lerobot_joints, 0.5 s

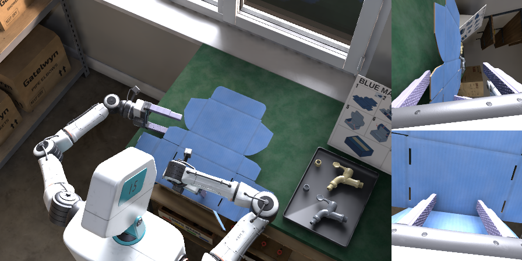R joints 91 15 -86 115 76 -96 98, 392 -2 750, 28 0 -96, 2 -100 0, 99. L joints 51 53 -51 79 145 -60 5, 561 153 819, 22 -96 -16, 0 -16 99, 128. Torso joints 152. Base. Camera -314 -509 2549, 44 29 -85, 50 -86 -3
{"right_j1.pos": 90.5, "right_j2.pos": 14.7, "right_j3.pos": -86.2, "right_j4.pos": 114.9, "right_j5.pos": 76.2, "right_j6.pos": -96.1, "right_j7.pos": 98.0, "right_grip.pos": 78, "left_j1.pos": 51.1, "left_j2.pos": 52.6, "left_j3.pos": -51.0, "left_j4.pos": 79.1, "left_j5.pos": 145.3, "left_j6.pos": -59.8, "left_j7.pos": 5.2, "left_grip.pos": 100, "t1.pos": 151.7, "forward.pos": 0.0, "left.pos": 0.0, "turn_left.pos": 0.0}

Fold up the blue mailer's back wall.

{"right_j1.pos": 90.4, "right_j2.pos": 14.8, "right_j3.pos": -86.2, "right_j4.pos": 114.9, "right_j5.pos": 76.3, "right_j6.pos": -95.9, "right_j7.pos": 97.9, "right_grip.pos": 78, "left_j1.pos": 51.7, "left_j2.pos": 46.2, "left_j3.pos": -50.6, "left_j4.pos": 80.1, "left_j5.pos": 138.9, "left_j6.pos": -54.8, "left_j7.pos": 10.0, "left_grip.pos": 100, "t1.pos": 151.9, "forward.pos": 0.0, "left.pos": 0.0, "turn_left.pos": 0.0}
